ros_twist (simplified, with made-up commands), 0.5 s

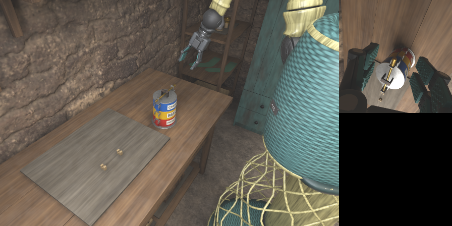R 485 -432 297, 39 3 -92, -83 45 -33, 65. Base. Camera 534 633 824, 2 -77 -63, -100 -6 4

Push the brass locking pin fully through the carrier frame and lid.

finished: true
